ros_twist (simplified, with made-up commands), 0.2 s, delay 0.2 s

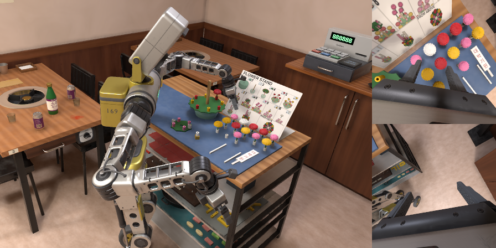R 363 -486 219, 37 21 -91, 49 -87 0, 110. L 518 371 177, 42 -4 -91, -10 -99 -1, 62. Base. Camera 221 -1285 1000, 1 86 -51, 100 3 7

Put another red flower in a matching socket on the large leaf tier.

right_twist: {linear: {x: 0.000, y: 0.000, z: 0.000}, angular: {x: 0.00, y: 0.00, z: 0.00}}
right_gripper: {position: 0.110}
left_twist: {linear: {x: 0.015, y: -0.035, z: -0.121}, angular: {x: -0.03, y: 0.02, z: 0.08}}
left_gripper: {position: 0.062}
cmd_vel: {linear: {x: 0.000, y: 0.000}, angular: {z: 0.00}}
